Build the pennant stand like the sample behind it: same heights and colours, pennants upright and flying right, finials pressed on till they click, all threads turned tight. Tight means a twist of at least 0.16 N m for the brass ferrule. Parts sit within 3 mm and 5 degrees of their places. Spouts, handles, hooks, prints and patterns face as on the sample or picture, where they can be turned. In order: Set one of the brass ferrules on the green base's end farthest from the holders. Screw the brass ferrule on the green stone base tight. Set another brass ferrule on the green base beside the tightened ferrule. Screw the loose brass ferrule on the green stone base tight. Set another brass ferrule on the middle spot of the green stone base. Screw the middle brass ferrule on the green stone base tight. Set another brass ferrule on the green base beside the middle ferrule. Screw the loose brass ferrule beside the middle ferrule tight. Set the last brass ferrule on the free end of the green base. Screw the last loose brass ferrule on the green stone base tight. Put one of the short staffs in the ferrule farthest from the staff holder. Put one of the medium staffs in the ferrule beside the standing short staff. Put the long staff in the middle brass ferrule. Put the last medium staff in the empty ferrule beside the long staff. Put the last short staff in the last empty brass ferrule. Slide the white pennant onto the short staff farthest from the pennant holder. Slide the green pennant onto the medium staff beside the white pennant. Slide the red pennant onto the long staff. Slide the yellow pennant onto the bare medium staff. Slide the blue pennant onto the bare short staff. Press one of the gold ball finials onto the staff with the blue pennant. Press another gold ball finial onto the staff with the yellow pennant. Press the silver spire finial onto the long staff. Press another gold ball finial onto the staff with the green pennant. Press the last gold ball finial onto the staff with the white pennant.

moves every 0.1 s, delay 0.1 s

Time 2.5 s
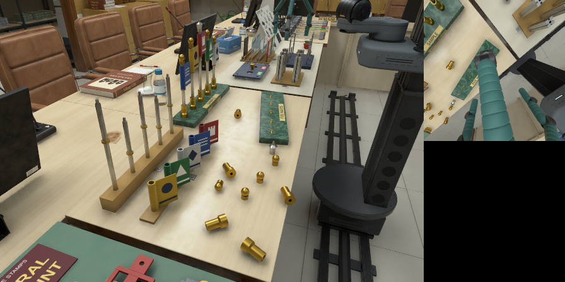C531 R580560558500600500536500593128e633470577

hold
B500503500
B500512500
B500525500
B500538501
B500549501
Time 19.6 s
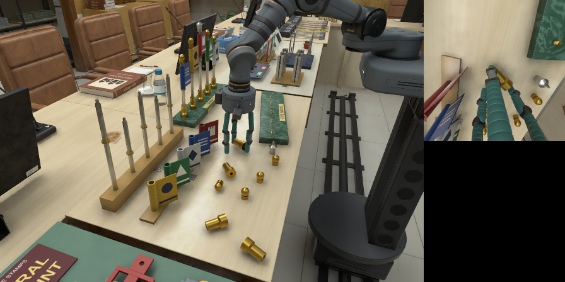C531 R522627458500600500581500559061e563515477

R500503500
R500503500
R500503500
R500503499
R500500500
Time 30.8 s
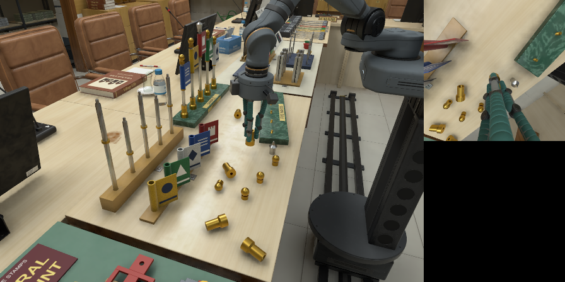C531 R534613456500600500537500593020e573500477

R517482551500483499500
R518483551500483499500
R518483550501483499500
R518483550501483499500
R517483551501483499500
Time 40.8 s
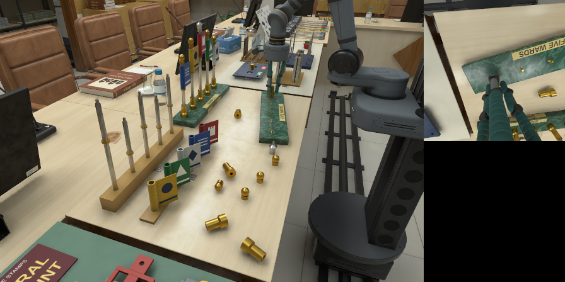C531 R569617559501600500548500412027e607506534

R500500500499444500500
R500500500500444500500
R500500500500444500500
R500500500499444500500e505500511
R500500500499444499500
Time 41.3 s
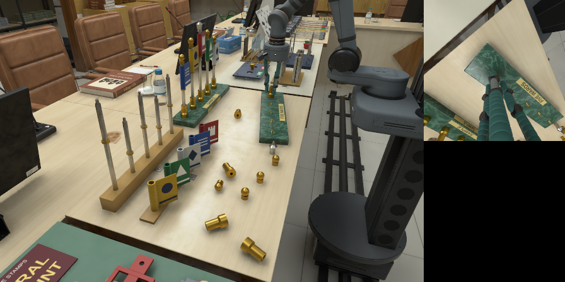C531 R569617559500600501599500486027e609506536

R500500501499444500500
R500500500499444500500
R500500500499444500500
R500500500499445499500
R500500500499444499500
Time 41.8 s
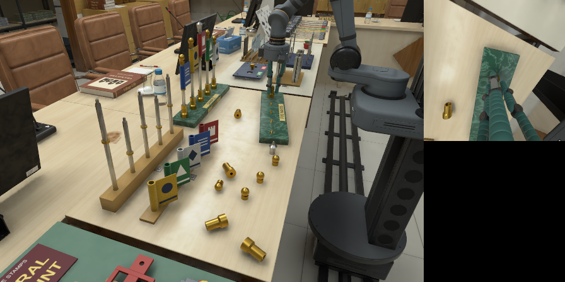C531 R569617559500600501562499578027e611506541

R500500500500444500500
R500500500499444500500
R500500500499444500500
R499500500499444500500
R500500500500444500500
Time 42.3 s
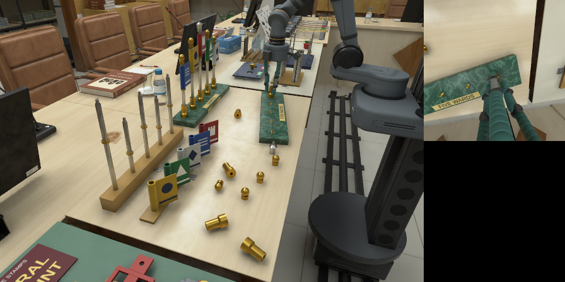C531 R569617559500600500465500594027e613506545

R500500500500444499500
R500500500500444499500
R500500500499444500500
R500500500499444500500
R500500500499446500500
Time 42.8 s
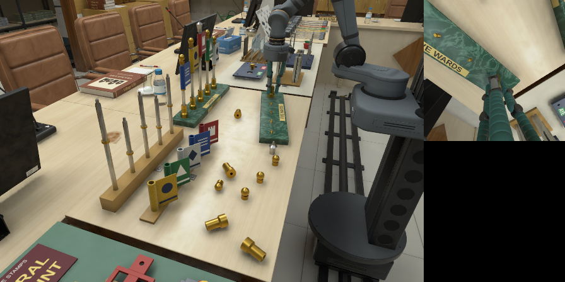C531 R569617558500600501401500517027e614507547

R500500500500453499500
R500500500500464500489
hold
R500500500500500500500
R500500500500517500500
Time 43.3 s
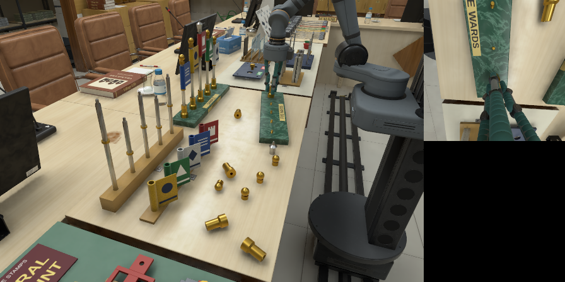C531 R569617559500600500415500447022e615507549

R500500500500530500500
R500500499500542500493
R500500499500551500504
R500500499500555500500
R500500499500556500500
